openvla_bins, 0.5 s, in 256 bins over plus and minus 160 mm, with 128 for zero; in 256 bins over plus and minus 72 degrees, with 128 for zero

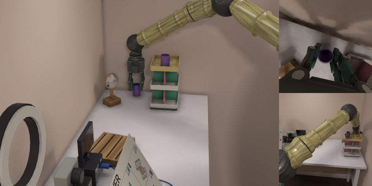R -15 -39 1871, 2 87 49, 99 5 -12, 40. Base. Camera 765, 0 -92 -40

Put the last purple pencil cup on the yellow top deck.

129 61 99 128 128 128 86 128 128 128
